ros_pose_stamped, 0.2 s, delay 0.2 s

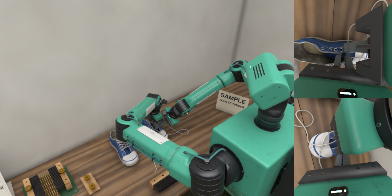R 659 -32 69, 49 35 -80, 86 -4 51, 1. L 672 0 61, -1 -6 -100, -100 4 1, 12. Base. Camera -200 650 1073, 67 -46 -59, -58 -81 -3
right_pose: {position: {x: 0.6587, y: -0.0325, z: 0.0693}, orientation: {x: 0.651, y: 0.689, z: 0.312, w: 0.062}}
right_gripper: {position: 0.0011}
left_pose: {position: {x: 0.6717, y: 0.0002, z: 0.0614}, orientation: {x: 0.691, y: -0.722, z: 0.018, w: 0.022}}
left_gripper: {position: 0.0120}
base: {forward: 0.0000, left: 0.0000, turn_left: 0.000}

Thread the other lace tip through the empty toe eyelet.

right_pose: {position: {x: 0.6591, y: -0.0324, z: 0.0689}, orientation: {x: 0.651, y: 0.689, z: 0.312, w: 0.062}}
right_gripper: {position: 0.0000}
left_pose: {position: {x: 0.6706, y: -0.0019, z: 0.0597}, orientation: {x: 0.691, y: -0.722, z: 0.022, w: 0.022}}
left_gripper: {position: 0.0000}
base: {forward: 0.0000, left: -0.0001, turn_left: 0.000}
